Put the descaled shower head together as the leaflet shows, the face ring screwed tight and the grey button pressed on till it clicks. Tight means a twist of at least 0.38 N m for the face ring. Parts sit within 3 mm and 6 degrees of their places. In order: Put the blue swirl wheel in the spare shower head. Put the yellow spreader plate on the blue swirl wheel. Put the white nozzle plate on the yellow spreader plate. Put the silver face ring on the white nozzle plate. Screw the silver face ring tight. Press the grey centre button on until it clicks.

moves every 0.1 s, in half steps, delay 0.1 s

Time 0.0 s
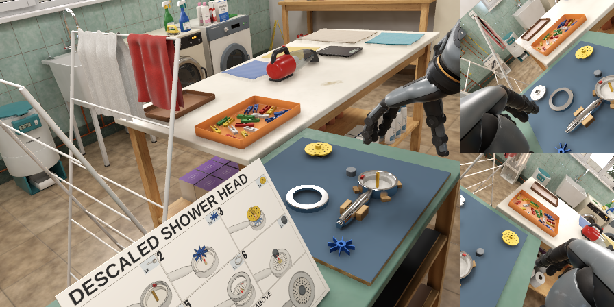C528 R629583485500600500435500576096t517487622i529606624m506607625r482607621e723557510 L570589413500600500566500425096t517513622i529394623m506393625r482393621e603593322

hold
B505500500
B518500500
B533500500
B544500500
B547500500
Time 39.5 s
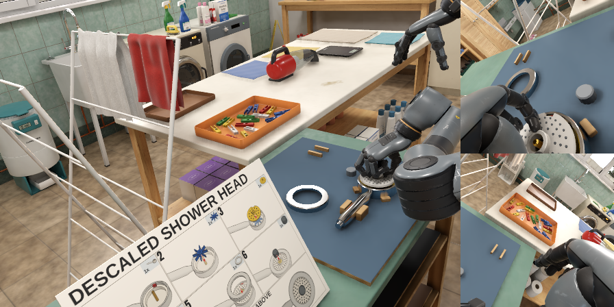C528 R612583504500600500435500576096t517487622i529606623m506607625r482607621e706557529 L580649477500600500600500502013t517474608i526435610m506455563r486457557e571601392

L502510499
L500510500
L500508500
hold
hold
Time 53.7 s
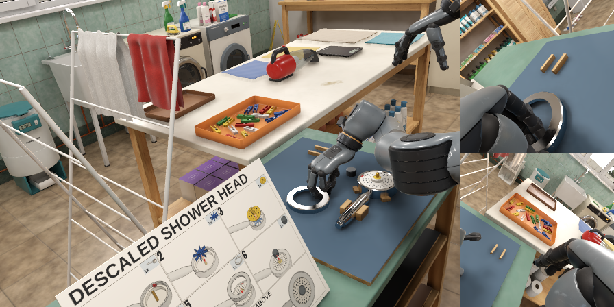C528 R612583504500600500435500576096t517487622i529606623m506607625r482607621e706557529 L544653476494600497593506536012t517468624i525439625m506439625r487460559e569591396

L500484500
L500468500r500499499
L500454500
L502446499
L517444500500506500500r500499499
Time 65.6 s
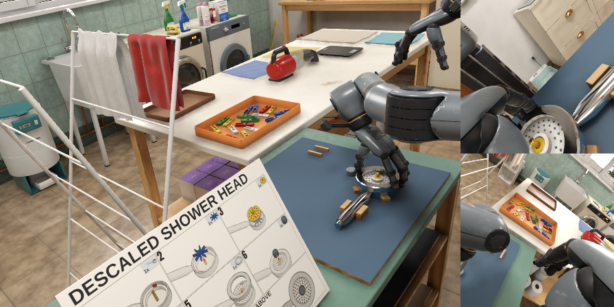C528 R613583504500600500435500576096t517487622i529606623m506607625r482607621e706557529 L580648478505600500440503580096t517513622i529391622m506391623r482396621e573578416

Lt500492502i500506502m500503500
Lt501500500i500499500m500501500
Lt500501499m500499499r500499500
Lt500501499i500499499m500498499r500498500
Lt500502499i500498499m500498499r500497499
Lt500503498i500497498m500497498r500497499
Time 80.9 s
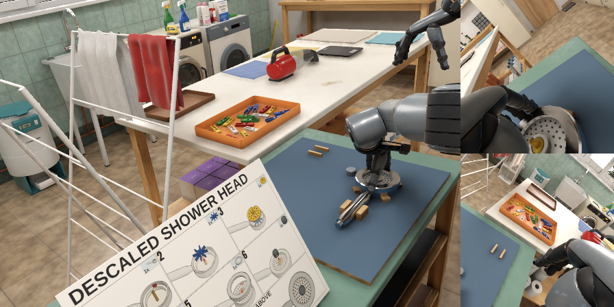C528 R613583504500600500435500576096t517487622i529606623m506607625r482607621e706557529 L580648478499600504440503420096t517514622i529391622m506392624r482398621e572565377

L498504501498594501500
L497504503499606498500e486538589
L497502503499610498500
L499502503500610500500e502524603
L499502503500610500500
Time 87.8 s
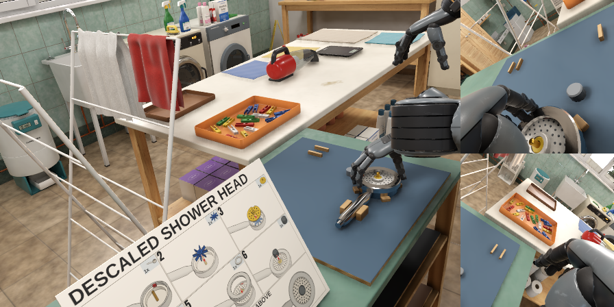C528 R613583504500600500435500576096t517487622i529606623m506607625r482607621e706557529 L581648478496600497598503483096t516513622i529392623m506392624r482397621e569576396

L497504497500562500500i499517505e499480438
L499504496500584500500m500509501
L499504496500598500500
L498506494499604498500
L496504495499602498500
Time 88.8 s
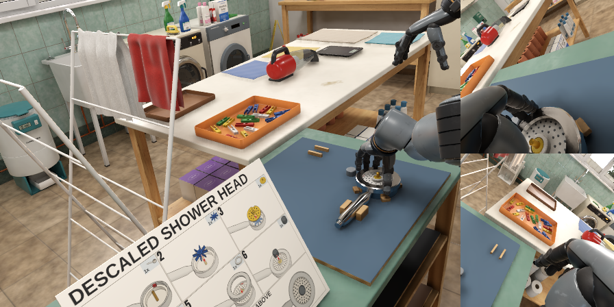C528 R613583504500600500435500576096t517487622i529606623m506607625r482607621e706557529 L580648477497600503488503401096t517513622i529392623m506392624r482398621e574563370

L493506499499548503500e500474526
L491506499499550503500e495498519
L496506500500552500500e490524517
L496506500499552498500e487536516
L496504500497556499500e485542523
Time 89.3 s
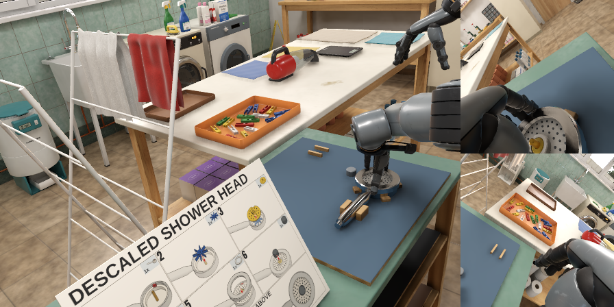C528 R613583504500600500435500576096t517487622i529606623m506607625r482607621e706557529 L580648477498600505448503415096t517513622i529392623m506392624r482397621e572564375

L494504500498574501500
L494504502500594500500t499474505i499517505
L494504502502592499500
L494504502500580500500
L495504504500562500500
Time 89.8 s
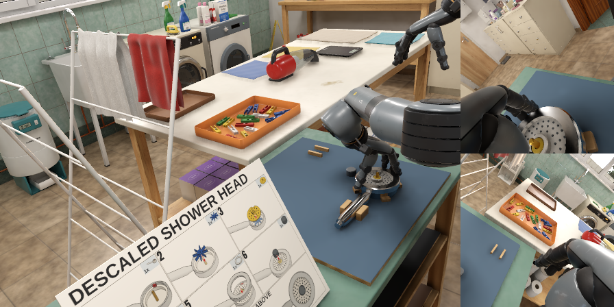C528 R613583504500600500435500576096t517487622i529606623m506607625r482607621e706557529 L580648477502600504403503474096t516513622i529392623m506391624r482398621e569574390

L495504504500546500500e501512545
L495504504500538500500
L494504502500536500500
L496502501500536500500
L497502503500536500500e504504537
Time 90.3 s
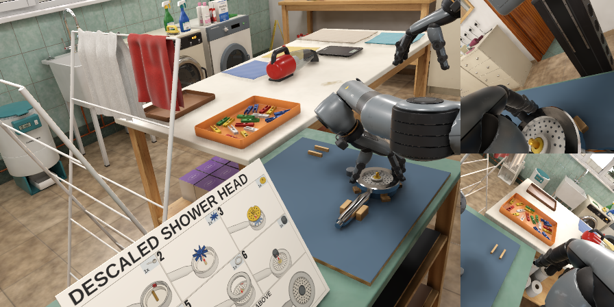C528 R613583504500600500435500576096t517487622i529606623m506607625r482607621e706557529 L580648477503600503401503512096t515513622i529392623m506391624r482398621e569577400

L495502504500534500500
L497502503500534500500
L497502503500536500500
L497502503500536500500t502475505i499517505m500510502e508496531
L497502503500536500500
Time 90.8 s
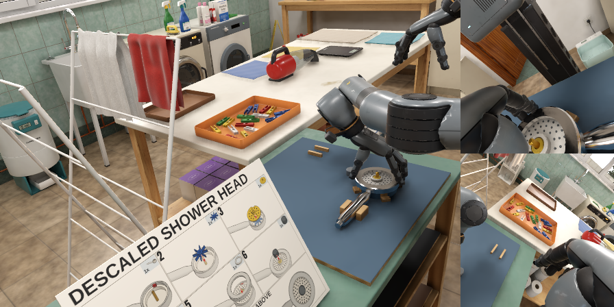C528 R613583504500600500435500576096t517487622i529606623m506607625r482607621e706557529 L580648478504600502411503546096t517513622i529392623m506391624r482398621e571578408

L497502503500536500500
L497502503500530500500
L496502501500520500500e505496517
L498502501500498500500t497475505i499517505
hold
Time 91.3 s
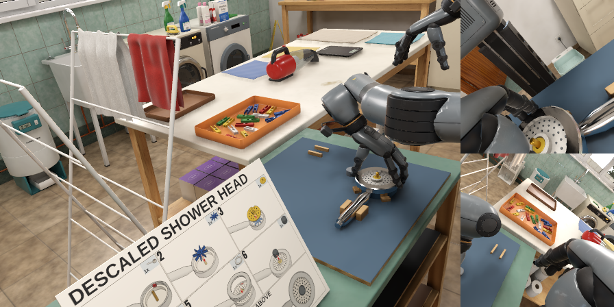C528 R613583504500600500435500576096t517487622i529606623m506607625r482607621e706557529 L580648478504600501418503557096t518513622i529392623m506392624r482398621e572577412

hold
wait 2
Lt500480505i500513504m500508501
Lt500493503i500505502m500503501
Lt500501500i500499500m500499500
Li500498499m500499499r500498500
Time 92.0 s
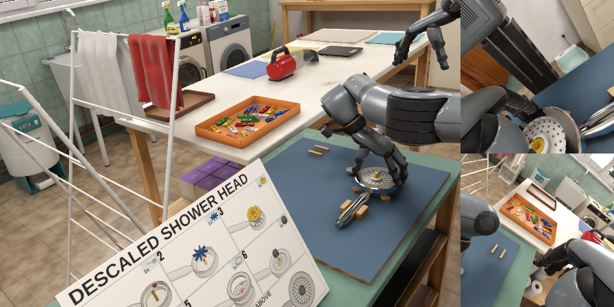C528 R613583504500600500435500576096t517487622i529606623m506607625r482607621e706557529 L580648478504600501417503556096t516514621i529392623m506391625r482398621e572577412

Lt500501500i500498499m500498499r500497500
Lt500501499i500496498m500498498r500497500
L500500500t500504498i501494497m500495497r499494498
Lt500509495i501489492m500491494r499489494
Lt500510495i501492493m500493495r499489494
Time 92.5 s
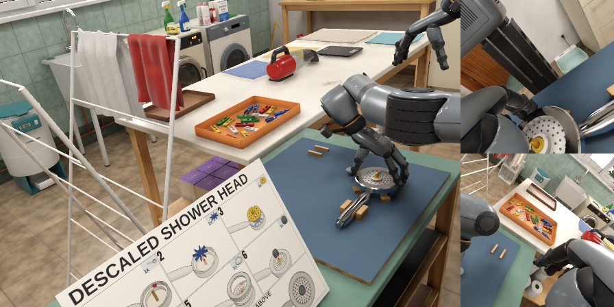C528 R612583504500600500435500576096t517487622i529606623m506607625r482607621e706557529 L580648478504600501418503557096t516518619i530388621m506386621r482391620e572577412

Lt500507497i501496496m500497498
Lt501501500i500501500r500497498
Lt501499500m500501500
L500498500i500501501
L500484500
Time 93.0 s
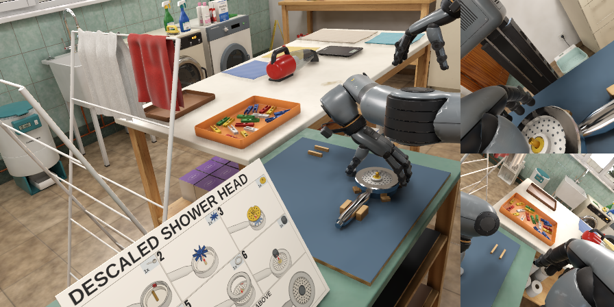C528 R612583504500600500435500576096t517487622i529606623m506607625r482607621e706557529 L580648478504600501418503557096t517524616i530383616m506382618r481382615e572577412

L500468500499500503500
L502456499498500505500
L502452499499500507500
L502468499
L501488502
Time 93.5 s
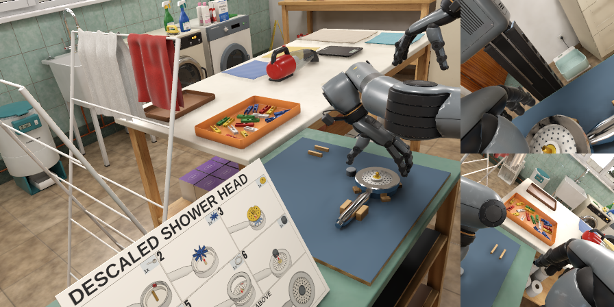C528 R613583504500600500435500576096t517487622i529606623m506607625r482607621e706557529 L579639478500600500418500557096t517523617i530383617m506382618r481382614e572573411

hold
hold
L495500509500486500500t500498501i500502502m500502502r500503502
L488498520500470500500t500492504i499508505m500507505r501508505
L480498532500456500500t500489505i499513507m500512506r501512506
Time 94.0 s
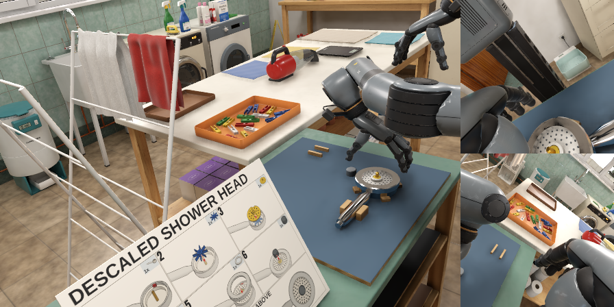C528 R612583504500600500435500576096t517487622i529606623m506607625r482607621e706557529 L579638480500600500414500550096t517522617i530383618m506383619r481384616e572573411

L474500538498448501500i499514506m500513504r501512504
L471500542500442500500t500496502i499513503m500512502r501511502e501502504
L472498543501438502500t500500501m500510501r501511501e500498500
L472496543501438502500t500496501i499509500m500512500r501513500e500494500
L472496543500438500500t500490502i499511500m500512500r501512500
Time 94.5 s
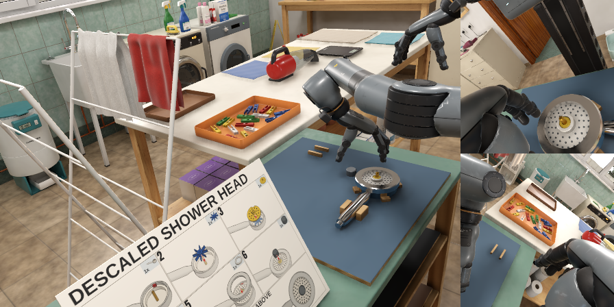C528 R612583504500600500435500576096t517487622i529606623m506607625r482607621e706557529 L572637491500600499400500500094t517513622i528403624m506402624r483403621e572574413

L472500543503440501500t500486502i499513500m500512500r501511500
L473506541503444501500t500488501i499513500m500512500r501512500
L480514530501456502500t500510497i499505500m500510500r500505500
L487522520501470502500t499510498i500505500m500505500r500505500
L493518509502484499500t500502500m500503500
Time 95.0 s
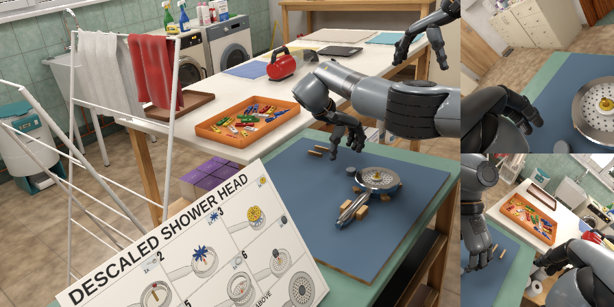C528 R612583504500600500435500576096t517487622i529606623m506607625r482607621e706557529 L565640501500600499413500450072t517509623i527420625m506421624r484419621e572575412

Lt500489501m500501500
Lt500486500
Lt500489500
Lt500490500
Lt500498500
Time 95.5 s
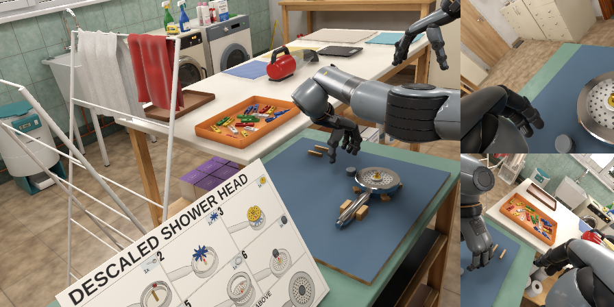C528 R612583504500600500435500576096t517487622i529606623m506607625r482607621e706557529 L564641502501600500414500448054t517493624i526422625m506422624r485421621e572576412

Lt500494500i500504500m500502500
Lt500497500i500501500m500501500
Lt500495500i500499500m500499500
L506504498t500495500i500501500m500501500
L519520493501500502500t500488498i500506499m500503499e497494488
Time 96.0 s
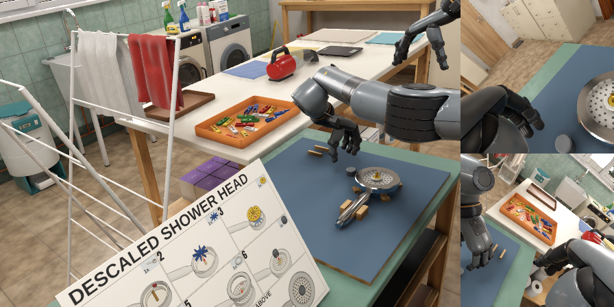C528 R612583504500600500435500576096t517487622i529606623m506607625r482607621e706557529 L565641502501600500414500448048t517487624i526423625m506422624r485421621e572576411

L525536488t500498500i500499500m500499500
L522540489m500498500
L514540492
L505534496
L502526499
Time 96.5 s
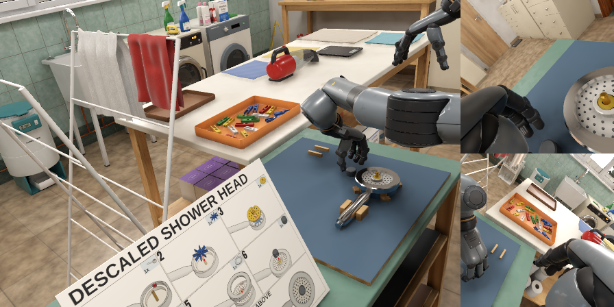C528 R612583504500600500435500576096t517487622i529606623m506607625r482607621e706557529 L569651499500600500414500448045t517484624i526422625m506422624r485421621e571578409

L500512500
L502504499
hold
hold
Lt500496500i500504500m500503500r500504500
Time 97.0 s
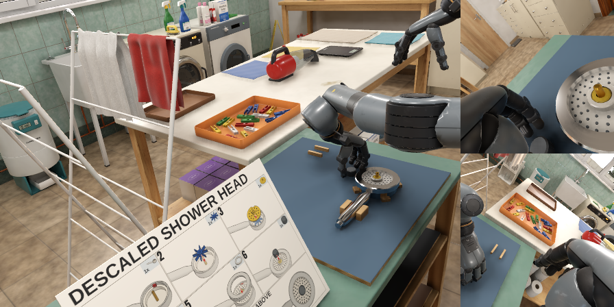C528 R612583504500600500435500576096t517487622i529606623m506607625r482607621e706557529 L569653499500600500414500448045t517484624i526422625m506422624r485421621e571579409

Lt500494500i500505500m500504500r500505500
Li500505500m500504500r500505500
Lt500495500i500505500m500504500r500505500
Lt500496500i500505500m500504500r500505500
Lt500496500i500505500m500504500r500505500
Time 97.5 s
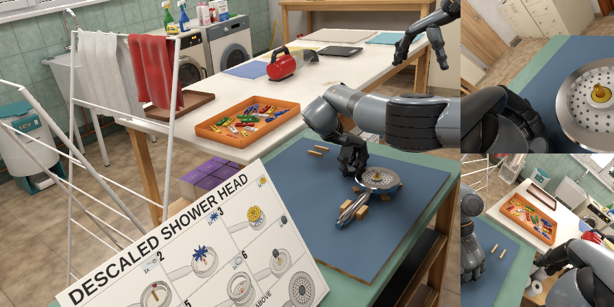C528 R612583504500600500435500576096t517487622i529606623m506607625r482607621e706557529 L569653499500600500414500448030t517476624i526431625m506429624r485430621e571579409

Lt500495500i500505500m500504501r500505500
Lt500495500i500505500m500504501r500505500
Lt500495500i500505500m500505500r500505500
Lt500501500i500499500m500506500r500505500
Li500499500m500506500r500505500
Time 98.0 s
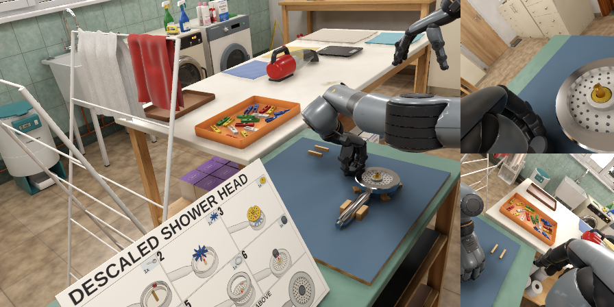C528 R612583504500600500435500576096t517487622i529606623m506607625r482607621e706557529 L569653499500600500414500448022t517473624i525435625m506435625r486437621e571579409

Lt500492498i500505499m500501499r500504500
Lt501483496i499509498m500501498
Lt501484496
L500494500t502485496i499508497m500504498
L500480500i499509497m500505498
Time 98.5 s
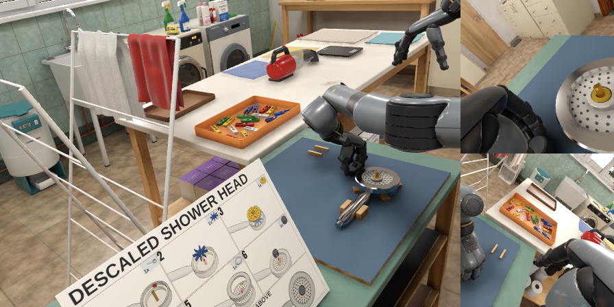C528 R612583504500600500435500576096t517487622i529606623m506607625r482607621e706557529 L569653499500600500414500448020t516471623i525435625m506434625r486441621e571579409

L500462500t503485496i499510497
L500448500e500474494
L503440492500506500500e500470489
L515442473500520500500t503484495e499468481
L526454451500536500500m500505498
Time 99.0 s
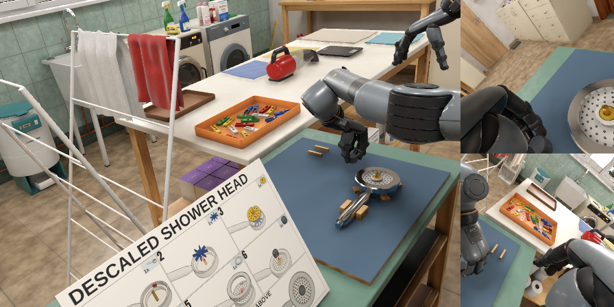C528 R612583504500600500435500576096t517487622i529606623m506607625r482607621e706557529 L571639497500600501411500454019t516471623i525435625m506434624r486441621e571572406

L536476428498550501500t503482495i499512497m500506498
L540494417498558501500t503481494i499513496m500507498
L536506429499550498500
L526508451499534498500
L512506476497518499500
